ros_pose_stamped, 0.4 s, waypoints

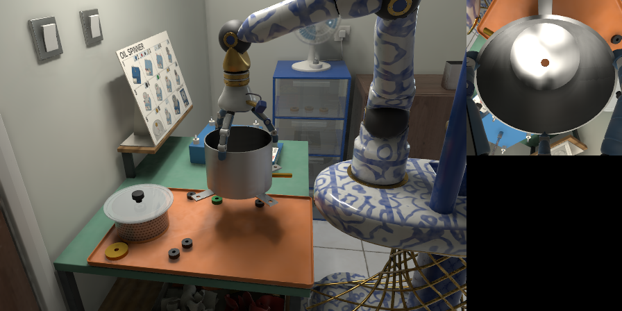R 427 126 221, 0 1 -100, 96 26 0, 142, tips 0 -90 141, 82 46 139, -77 45 141. Base. Camera 280 945 594, 17 -88 -44, -98 -18 -4
pose: {position: {x: 0.4266, y: 0.1256, z: 0.2206}, orientation: {x: -0.607, y: -0.795, z: -0.003, w: 0.001}}
gripper: {position: 0.1421}
thumb: {thumb_x: 0.0000, thumb_y: -0.0902, thumb_z: 0.1409}
index: {index_x: 0.0816, index_y: 0.0458, index_z: 0.1385}
middle: {middle_x: -0.0772, middle_y: 0.0451, middle_z: 0.1409}
base: {forward: 0.0000, left: 0.0000, turn_left: 0.000}

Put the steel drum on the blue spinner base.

pose: {position: {x: 0.4574, y: 0.0206, z: 0.2700}, orientation: {x: -0.618, y: -0.786, z: 0.000, w: -0.001}}
thumb: {thumb_x: 0.0010, thumb_y: -0.0522, thumb_z: 0.1499}
index: {index_x: 0.0338, index_y: 0.0155, index_z: 0.1488}
middle: {middle_x: -0.0302, middle_y: 0.0172, middle_z: 0.1489}
base: {forward: 0.0000, left: -0.0001, turn_left: 0.000}
